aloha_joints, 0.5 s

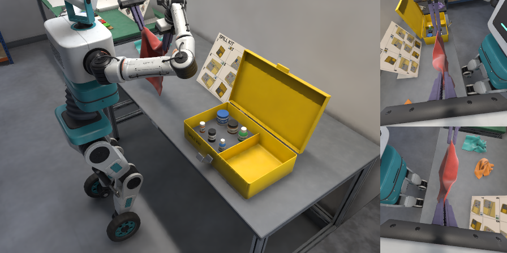R joints 101 46 -70 108 117 -92 -22, 393 -104 329, -1 40 -92, 100 2 0, 3. L joints 104 59 -75 112 127 -79 -30, 388 119 346, 1 -61 -79, -100 -2 0, 7. Torso joints 364. Base. Camera -256 -1285 994, 42 63 -65, 83 -56 -1
[1.813, 1.038, -1.315, 1.956, 2.215, -1.376, -0.532, 0.05, 1.764, 0.806, -1.217, 1.890, 2.038, -1.605, -0.377, 0.02, 0.364, 0.000, 0.000, 0.000]

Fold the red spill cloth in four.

[1.788, 1.035, -1.306, 1.966, 2.203, -1.371, -0.539, 0.05, 1.829, 0.768, -1.230, 1.860, 2.041, -1.706, -0.343, 0.00, 0.365, 0.000, 0.000, 0.000]
